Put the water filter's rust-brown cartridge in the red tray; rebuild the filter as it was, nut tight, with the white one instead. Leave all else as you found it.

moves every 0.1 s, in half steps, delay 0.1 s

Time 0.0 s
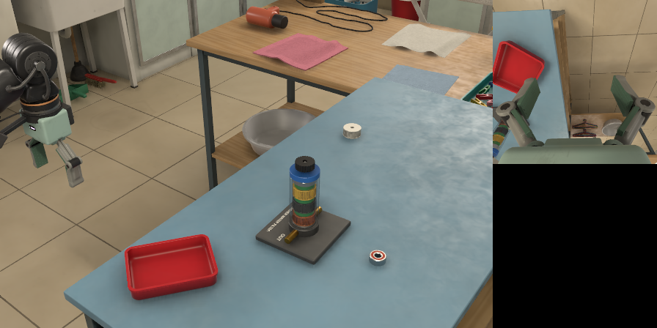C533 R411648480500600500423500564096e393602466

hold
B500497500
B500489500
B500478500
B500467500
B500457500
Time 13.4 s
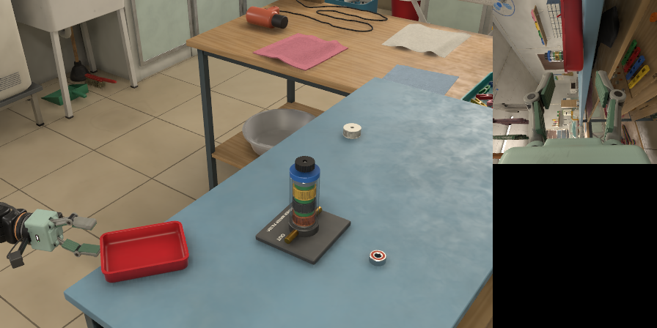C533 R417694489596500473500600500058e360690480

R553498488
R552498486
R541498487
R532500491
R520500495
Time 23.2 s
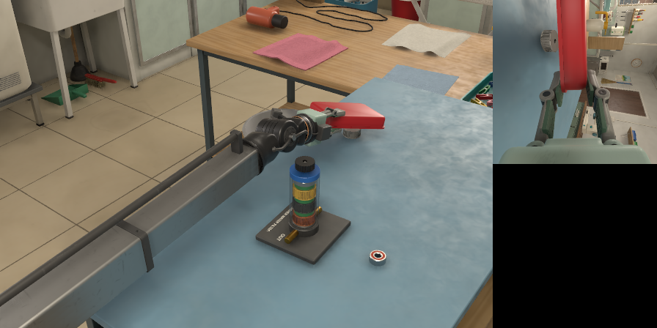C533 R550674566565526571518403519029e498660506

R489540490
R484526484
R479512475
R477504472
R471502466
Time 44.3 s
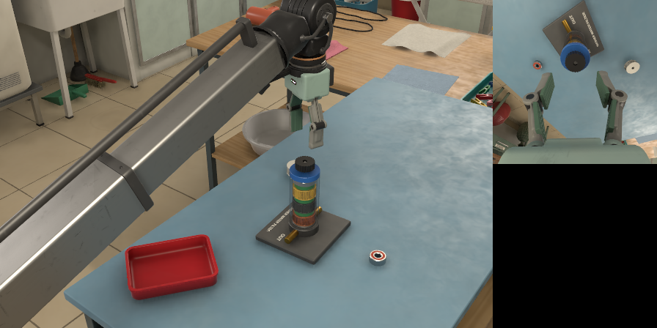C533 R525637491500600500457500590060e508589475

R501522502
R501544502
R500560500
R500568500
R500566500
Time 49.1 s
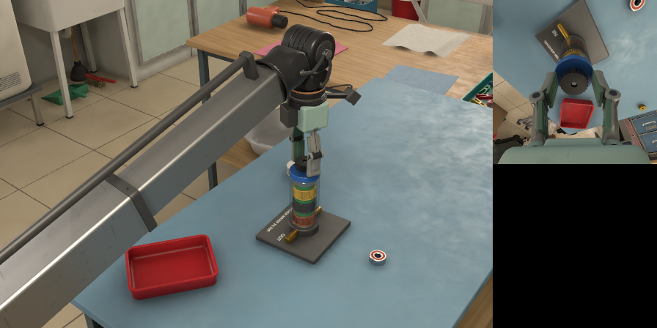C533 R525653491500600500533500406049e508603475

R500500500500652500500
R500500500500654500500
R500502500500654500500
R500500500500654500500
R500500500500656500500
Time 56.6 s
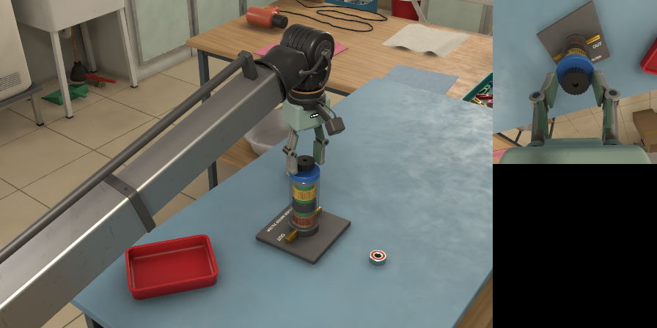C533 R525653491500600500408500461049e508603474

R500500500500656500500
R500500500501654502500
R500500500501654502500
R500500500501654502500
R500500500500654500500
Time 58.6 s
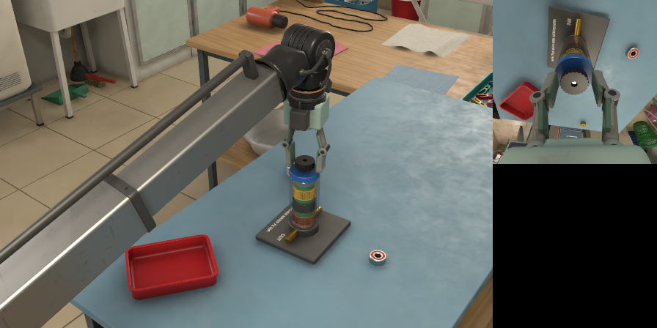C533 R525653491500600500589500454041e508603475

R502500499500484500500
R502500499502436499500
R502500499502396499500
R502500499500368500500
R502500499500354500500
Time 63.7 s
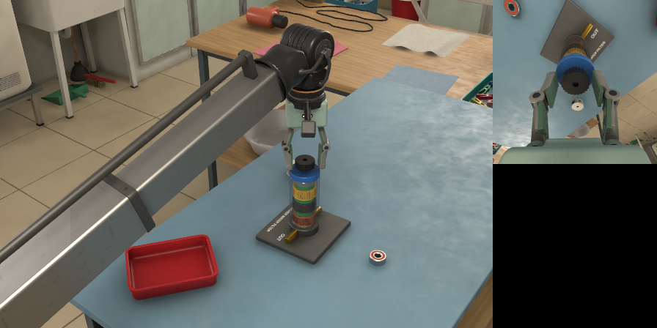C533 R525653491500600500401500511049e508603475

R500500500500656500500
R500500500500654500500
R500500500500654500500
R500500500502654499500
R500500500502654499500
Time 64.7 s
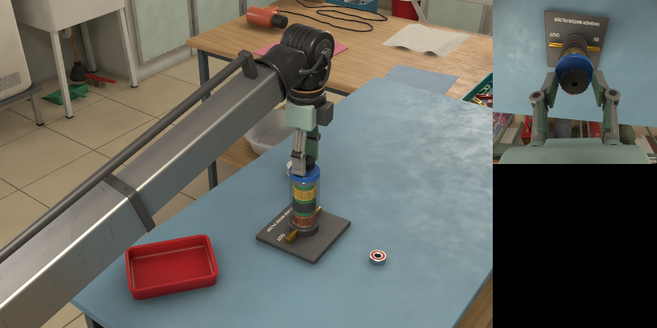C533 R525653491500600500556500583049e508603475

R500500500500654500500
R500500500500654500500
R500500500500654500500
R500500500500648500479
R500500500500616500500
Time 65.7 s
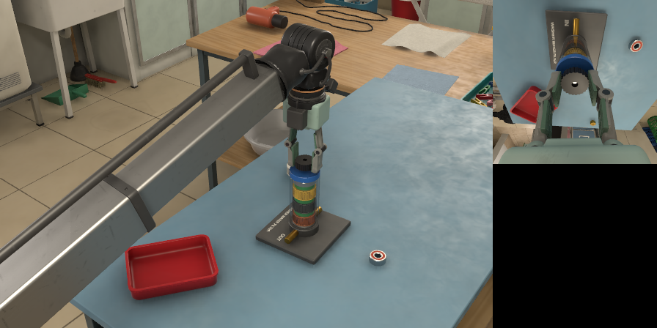C533 R525653491500600500586500449036e508603475

R502500499502366499500
R502500499502354499500
R502500499500348500500
R502500499500346500500
R502500499500346500500
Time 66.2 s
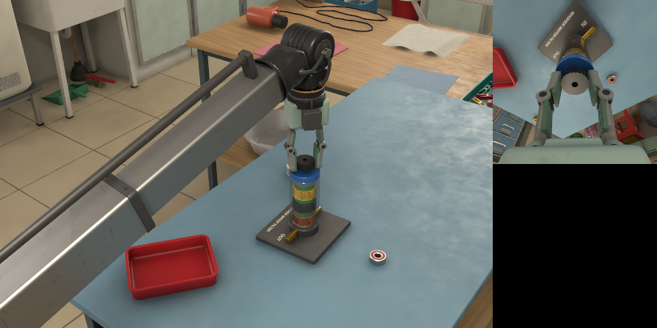C533 R525653491500600500596500527036e508603475

R502500499500346500500
R503500501500346500500
R503500501500346500500
R503500501500346500500
R503500501500346500500
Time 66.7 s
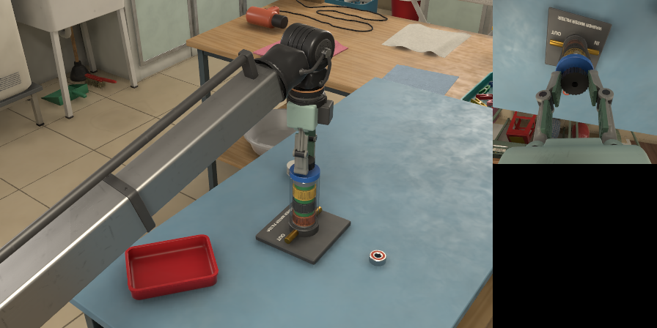C533 R525653491500600500527500596036e508603475

R503500501500346500500
R503500501502346499500
R503500501502346499500
R503500501502346499500
R503500501500344500500
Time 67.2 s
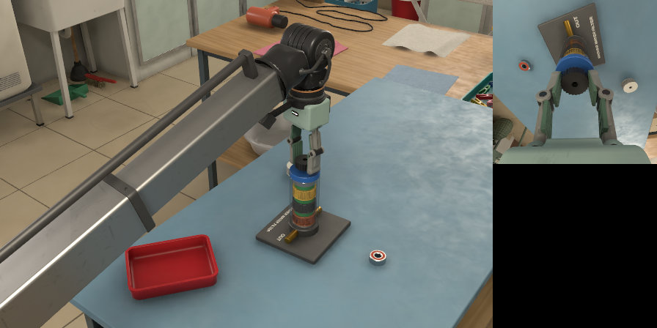C533 R525653491500600500432500573036e508603475

R503500501500344500500
R503500501500344500500
R503500501500346500500
R503500501500346500500
R501500502500346500500
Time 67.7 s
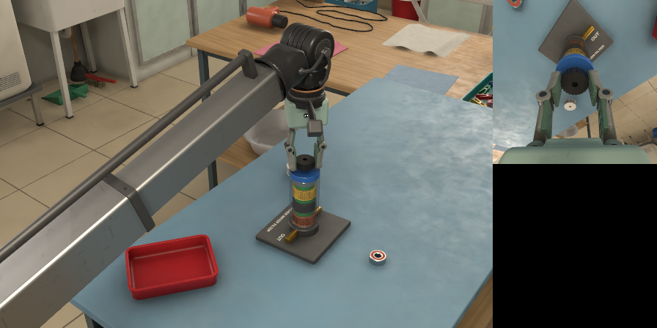C533 R525652491500600500402500479036e508603475

R501500502500346500500
R501500502500346500500
R501500502500346500500
R503500501500346500500
R502500499500346500500
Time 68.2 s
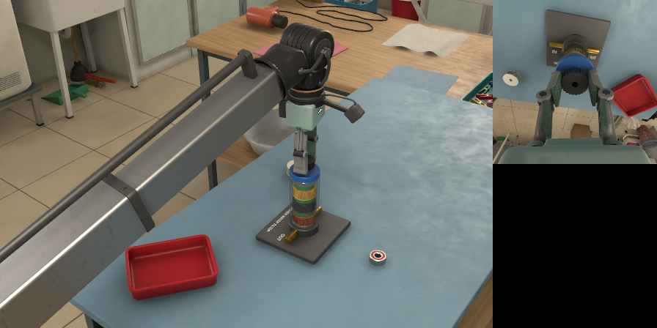C533 R525652491500600500467500406036e508603475

R502500499500352500500
R500500500500390500500
hold
R500500500500472500500
hold
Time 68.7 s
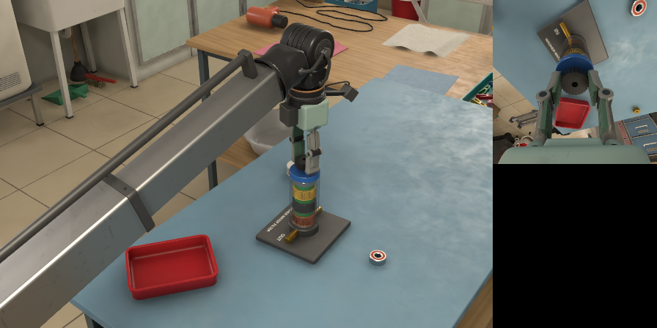C533 R525652491500600500549500413036e508603474

hold
hold
R502500499500506500513
R502500499500518500500
R502500499500556500500
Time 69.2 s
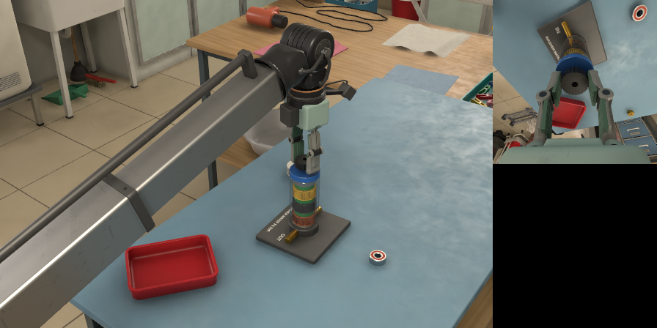C533 R525652491500600500552500414037e508603474

R500500500500594500500
R498500501500626500500
R498500501500642500500
R500500500500648500500
R500500500500650500500
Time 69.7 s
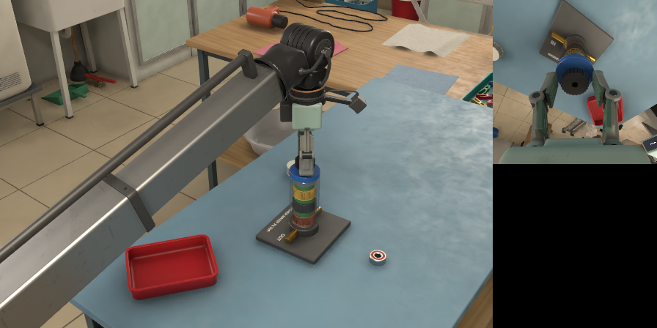C533 R525652491500600500487500401050e508603474

R500500500500652500500
R500500500500652500500
R500500500501652502500
R500500500501652502500
R500500500500652500500
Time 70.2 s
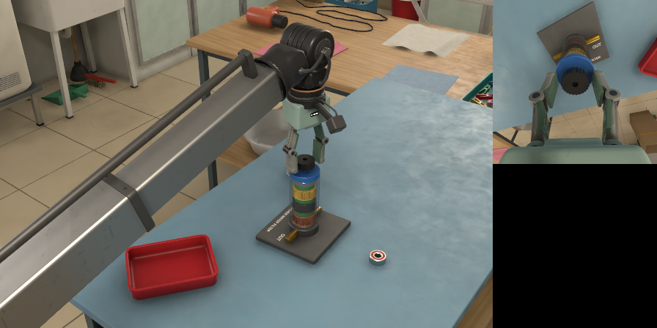C533 R525652491500600500409500458050e508603475

R500500500500652500500
R500500500500650500500
R500500500500650500500
R500500500500650500500
R500500500500652500500
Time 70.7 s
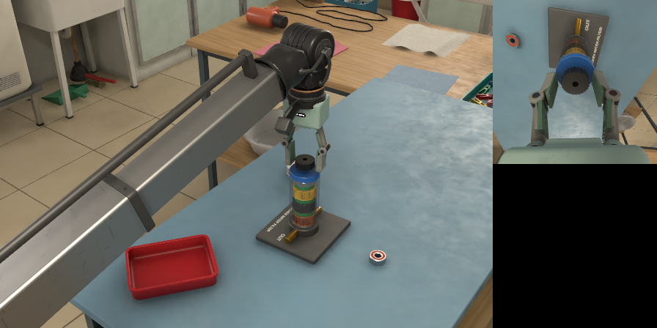C533 R525652491500600500416500554050e508603475

R500500500500652500500
R500500500500652500500
R500500500500652500500
R500500500500652500500
R500500500500652500500
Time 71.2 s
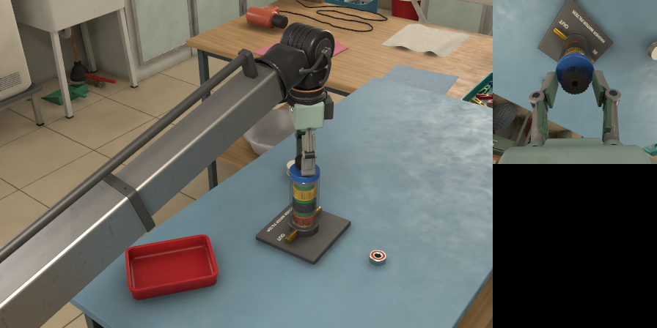C533 R525652491500600500501500600050e508603475

R500500500500652500500
R500500500500650500500
R500500500500650500500
R500500500500650500500
R500500500500646500479
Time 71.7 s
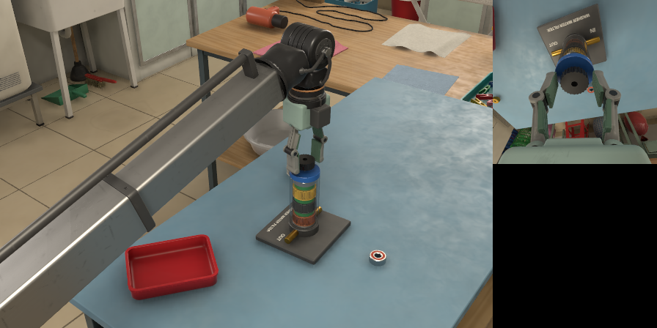C533 R525652491500600500585500553050e508603475

R500500500500614500500
R500500500500572500500
R500500500500524500500
R503500501502484499500
R503500501502438499500
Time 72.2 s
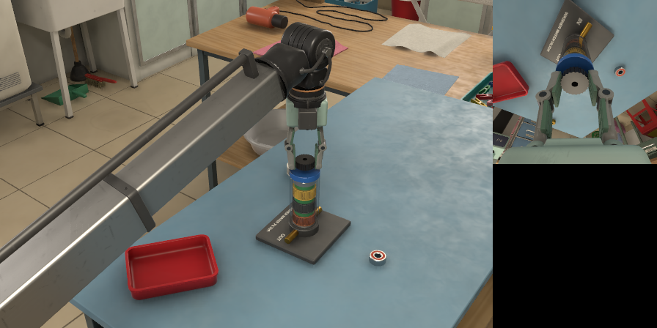C533 R525652491499600500600501497037e508603475

R503500501502398499500
R503500501500370500500
R503500501499356498500
R501500502500350500500
R503500501502348499500
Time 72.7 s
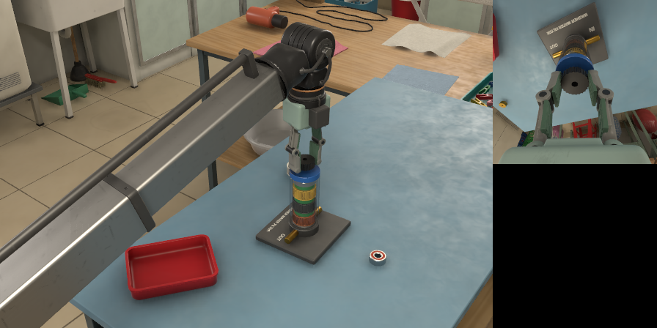C533 R525652491500600500578500562036e508603475

R503498501502346499500
R503498501502346499500
R503498501502348499500
R503498501502348499500
R503498501502348499500
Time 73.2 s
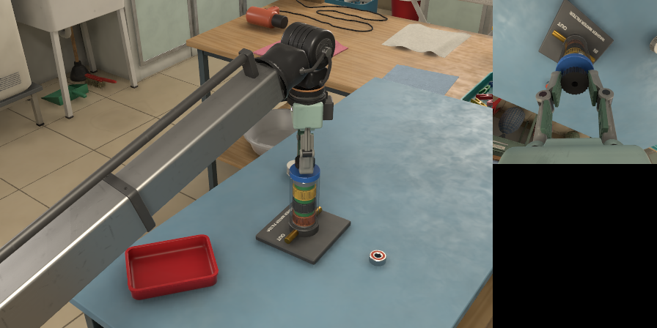C533 R525652491500600500489500599036e508602475

R503498501502346499500
R503498501502346499500
R503498501502348499500
R503496501502348499500
R503496501500348500500
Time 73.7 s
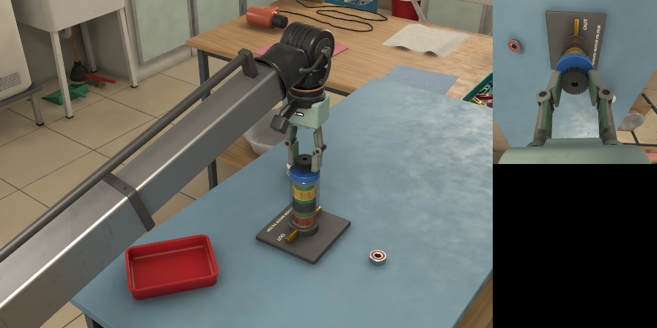C533 R525652491500600500410500544036e508602475

R503496501500348500500
R503496501500348500500
R503496501501346502500
R503496501501346502500
R503496501501346502500
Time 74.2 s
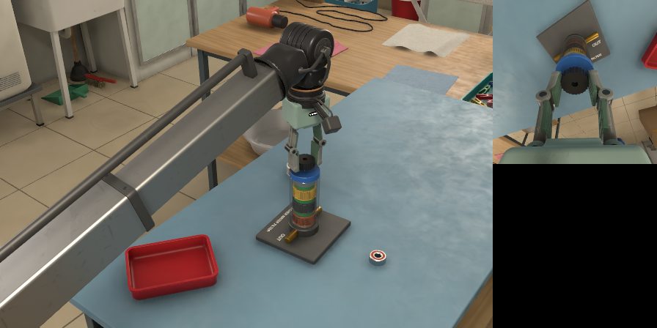C533 R525652491500600500414500448036e508602475

R503496501500348500500
R503494501500348500500
R503494501500348500500
R503494501500348500500
R503494501500354500500
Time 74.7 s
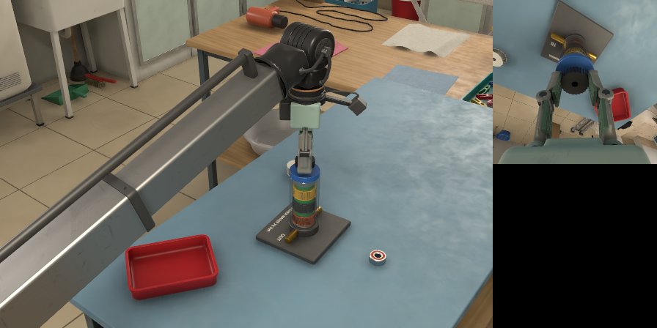C533 R525652491500600500498500400036e508602474

R503494501500392500500
R500498500500436500500
R500500500
hold
hold
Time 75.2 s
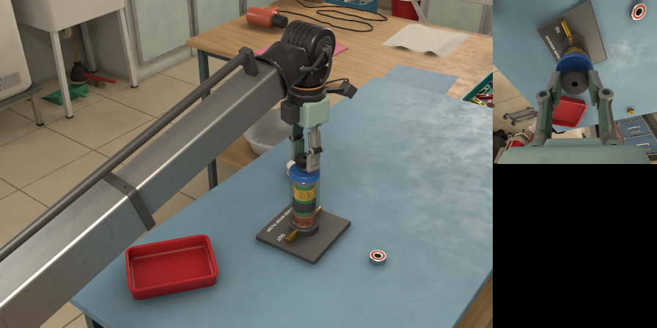C533 R525651491500600500552500415036e508602475

hold
R500492500500504500500
R500482500500510500500
R500462500500520500500
R500444500500532500500
R498432501500542500500
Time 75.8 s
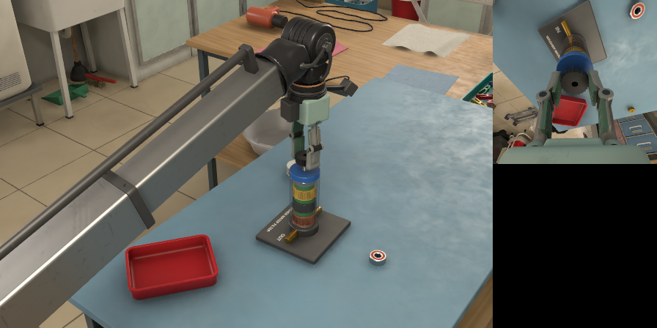C533 R525649491500600500549500413036e508600475

R494430501500548500500
R478452506500550500500
R460480512500550500500
R442516515500552500500
R429546521500552500500
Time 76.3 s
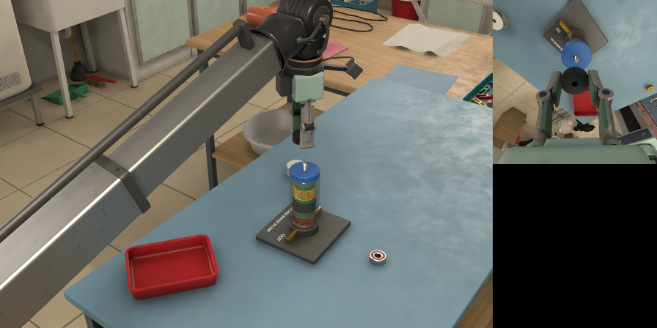C533 R523638492500600500521500402036e506590475

R423564522500552500500
R422572520500552500500
R423576519500554500500
R426580520500554500500
R430584520500554500500
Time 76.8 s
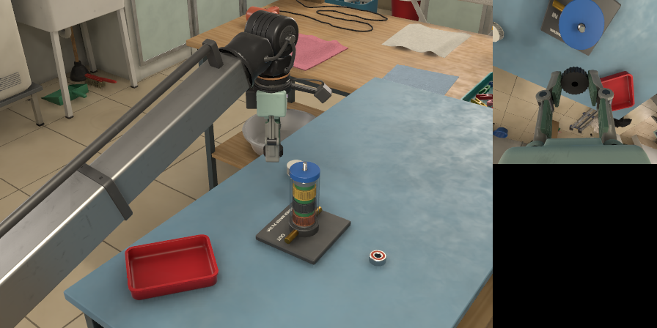C533 R509649496500600500486500401036e493600478

R434586518500552500500
R437590518500552500500
R442592515500552500500
R451588515500550500500
R460584512500550500500
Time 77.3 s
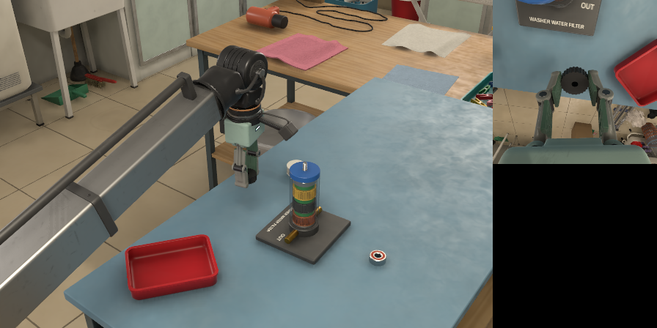C533 R496666500500600500452500412036e480615481

R474574506500548500500
R481566504501550502500
R488558503501548502500
R492552502500546500500
R494542501500536500500
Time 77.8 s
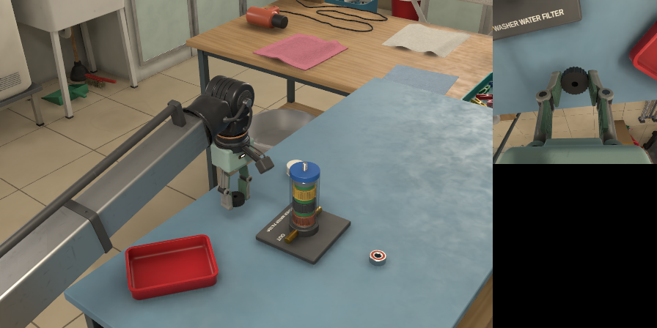C533 R490681501500600500426500433036e475628482

R497532502500526500500
R498518501
R500508500500508500500
hold
hold
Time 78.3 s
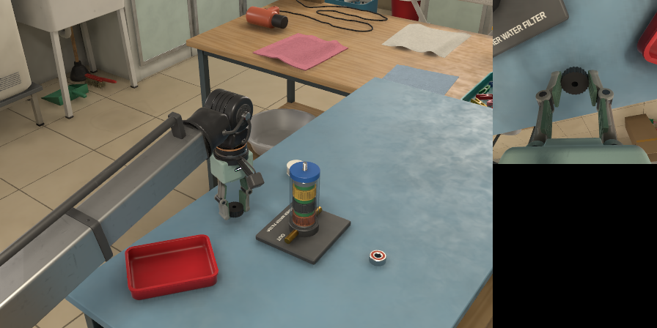C533 R490687501500600500415500447036e475634482

hold
R500508500
R500516500
R500524500
R500530500
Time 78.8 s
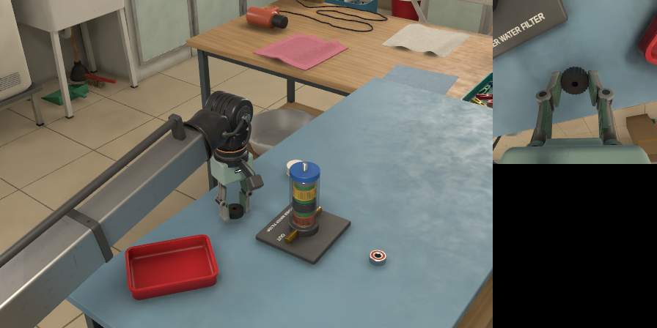C533 R490688501500600500415500447036e475635482

R500528500
R500524500
R500514500
hold
hold
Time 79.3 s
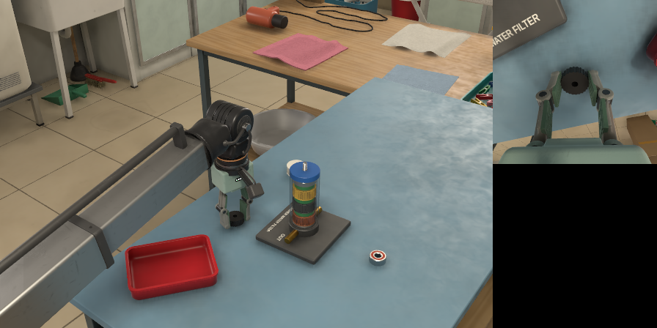C533 R490693501500600500415500447036e475639482

hold
R500500500500500500519
hold
hold
hold
hold
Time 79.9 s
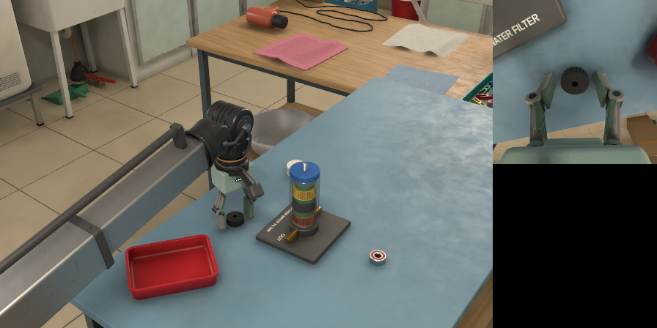C533 R490693501500600500415500447056e475639482

R500492500500504500500
R500482500500510500500
R500462500500520500500
R500444500500530500500
R500426500500538500500
R500414500500544500500
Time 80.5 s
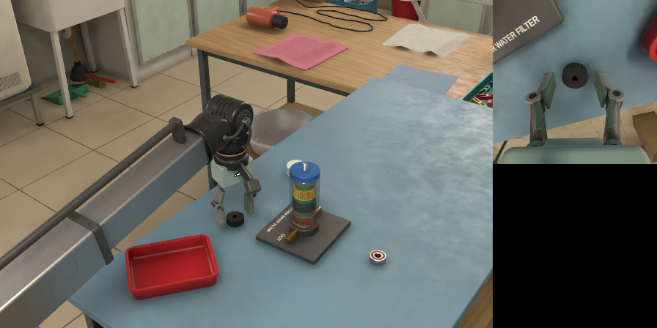C533 R490688501500600500411500454056e475635482

R500406500500548500500
R502404499500550500500
R510410497500552500500
R519416493500552500521
R534426491504550500500
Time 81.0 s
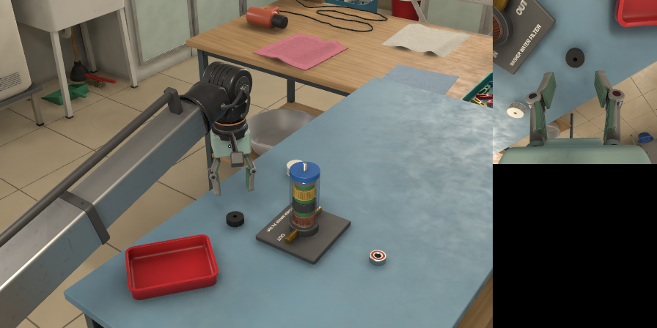C533 R490671501500600500401500484056e475620482

R547434489509550499500
R561444485512548500500
R572450481513550499500
R577454478512548497500
R580456479514550496500
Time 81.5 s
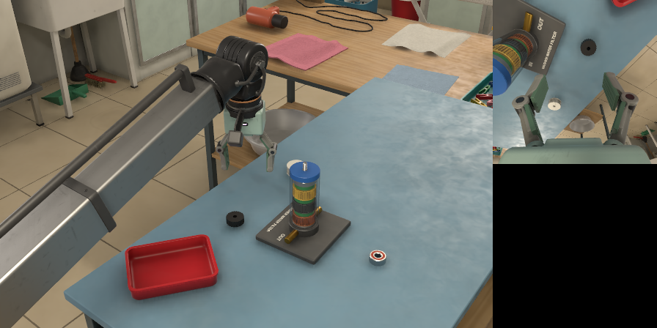C533 R499658499501600505402500518077e483608478

R582458478513548495500
R582456478513550495500
R582458478512548493500
R580460479512548493500
R571472482509546492500
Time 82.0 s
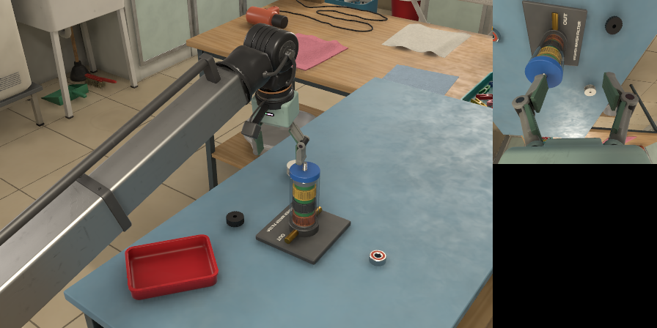C533 R515650495507599513413500549077e494601470

R558486485508542493500
R538500489504534495500
R522510494503524498500
R511512496502514499500
hold
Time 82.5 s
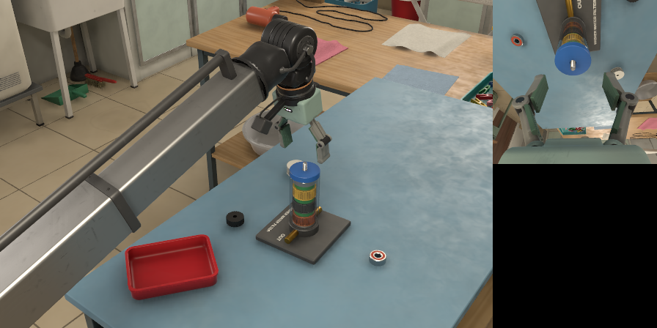C533 R525647492514598514429500570077e500599467

hold
hold
hold
R500510500
R498522501
R498542501
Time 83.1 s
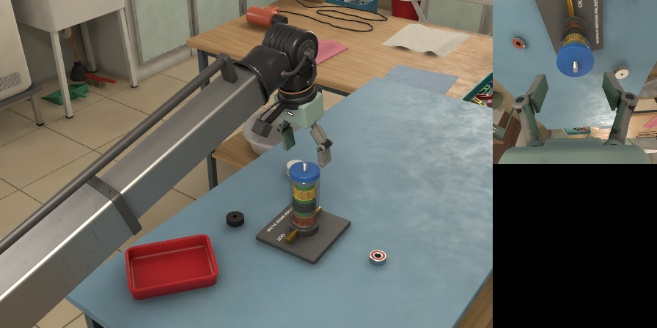C533 R526649492515598514431500572077e500600467

R499558503
R500566500
R500564500
R500554500
R500540500
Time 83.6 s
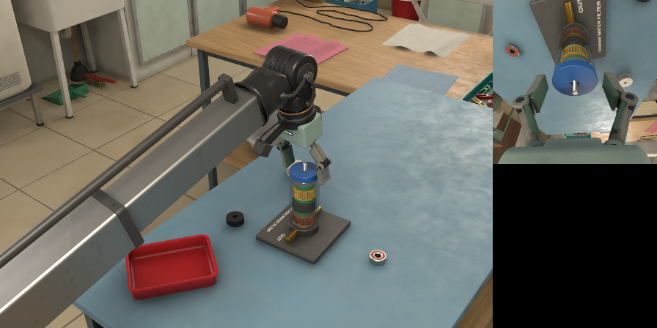C533 R525659492515598514431500572077e500609467

R500524500
hold
hold
R500502500500500500473
hold
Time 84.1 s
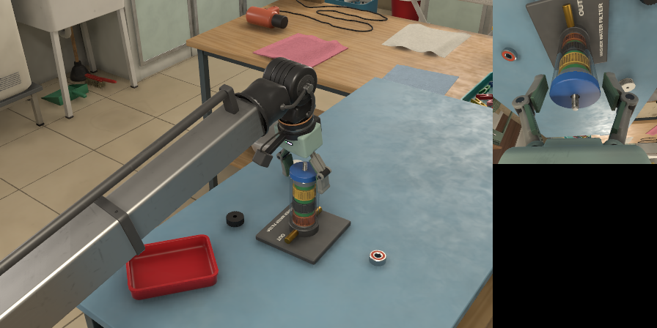C533 R525663492515598515431500572077e500614467

hold
hold
hold
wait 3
R500488500
R500472500
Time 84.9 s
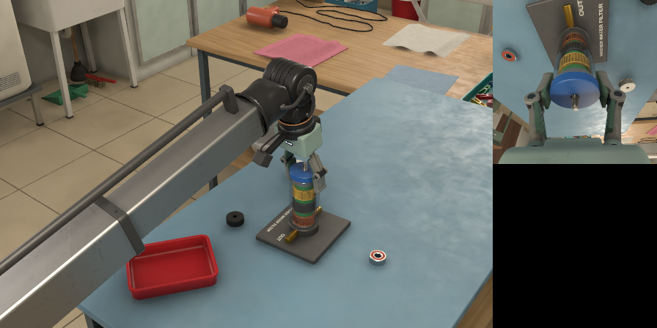C533 R525663492515598514431500572058e500614467

R500442500
R500416500
R500394500
R500382500
R500378500
